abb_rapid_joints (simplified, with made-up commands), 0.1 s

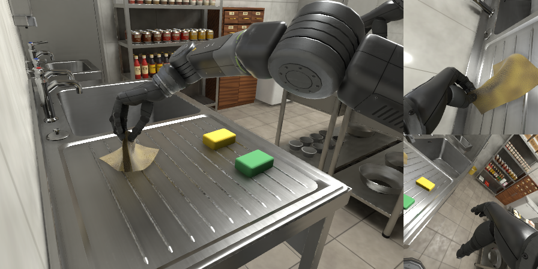R joints 128 17 -81 99 -93 98 -99, 437 8 1167, 0 0 -100, 100 0 0, 96, tips 15 -12 123, 21 106 124, 4 106 125, -13 107 122, -28 104 102. L joints -58 147 30 51 82 -66 58, 629 565 1002, -21 40 -89, -68 -72 -16, 1, tips 15 -38 124, 21 -54 125, 4 -55 125, -13 -49 121, -27 -51 109. Torso joints 241. Camera 66 716 1281, 76 -48 -44, -53 -85 2
T_ROB_R: MoveAbsJ [127.5,17.3,-81.2,99.1,-93.2,98.1,-98.8], v10, fine, tool0;
T_ROB_R: g_MoveTo 96.0;
T_ROB_R: Set_thumb [14.9,-12.0,123.1];
T_ROB_R: Set_index [21.1,105.6,124.2];
T_ROB_R: Set_middle [3.9,106.3,125.3];
T_ROB_R: Set_ring [-12.6,106.7,121.6];
T_ROB_R: Set_little [-28.2,104.3,102.2];
T_ROB_L: MoveAbsJ [-57.6,146.5,29.7,50.6,82.0,-65.7,57.9], v10, fine, tool0;
T_ROB_L: g_MoveTo 1.3;
T_ROB_L: Set_thumb [15.3,-38.1,124.3];
T_ROB_L: Set_index [20.8,-54.0,125.3];
T_ROB_L: Set_middle [4.1,-54.7,125.0];
T_ROB_L: Set_ring [-12.6,-48.9,121.3];
T_ROB_L: Set_little [-27.3,-50.6,109.3];
Set_torso [240.7];

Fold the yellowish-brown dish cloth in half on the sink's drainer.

T_ROB_L: MoveAbsJ [-57.0,146.9,34.3,52.3,75.2,-67.9,50.3], v200, fine, tool0;
T_ROB_L: g_MoveTo 0.0;
T_ROB_L: Set_thumb [15.4,-40.2,124.1];
T_ROB_L: Set_index [20.6,-51.6,124.6];
T_ROB_L: Set_middle [4.2,-54.1,124.5];
T_ROB_L: Set_ring [-12.5,-49.2,122.0];
T_ROB_L: Set_little [-27.2,-50.6,109.3];
